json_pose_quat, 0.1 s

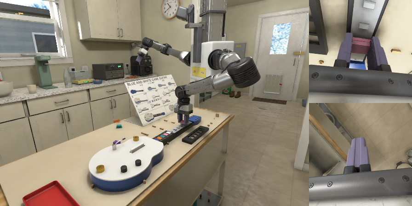R 479 -361 398, 52 2 -85, 10 -99 4, 0. L 340 303 64, 0 0 -100, 58 -82 0, 29. Base. Camera 721 1159 436, -23 -93 -27, -97 25 -3
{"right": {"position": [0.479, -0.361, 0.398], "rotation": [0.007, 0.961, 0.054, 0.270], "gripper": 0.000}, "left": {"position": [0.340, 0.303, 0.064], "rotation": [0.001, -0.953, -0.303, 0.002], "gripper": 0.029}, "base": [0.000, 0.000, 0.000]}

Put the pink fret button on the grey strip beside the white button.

{"left": {"position": [0.340, 0.303, 0.057], "rotation": [-0.004, -0.953, -0.303, 0.006], "gripper": 0.000}}
